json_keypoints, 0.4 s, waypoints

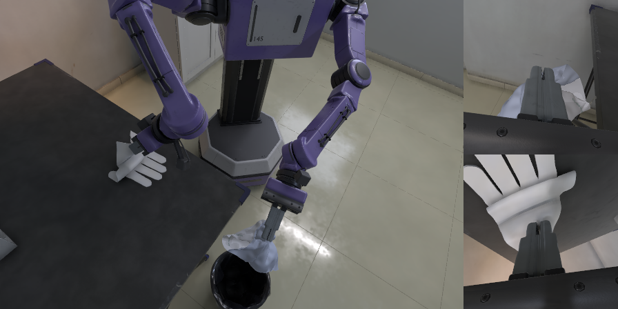R 469 -455 803, -25 -62 -75, 74 -62 26, 3. L 733 -171 776, 78 -54 -31, -57 -82 0, 2. Camera 884 -335 1342, -55 18 -82, 19 98 9
{"right": {"points": [499.8, -380.6, 892.7, 461.0, -447.6, 800.3, 477.9, -461.7, 806.3]}, "left": {"points": [639.9, -105.2, 813.6, 727.2, -179.4, 776.4, 739.6, -161.7, 776.4]}}

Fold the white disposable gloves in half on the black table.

{"right": {"points": [530.2, -341.0, 845.6, 480.7, -421.1, 770.3, 499.0, -434.7, 776.4]}, "left": {"points": [640.1, -105.4, 813.0, 726.9, -180.3, 775.8, 740.2, -161.2, 775.8]}}
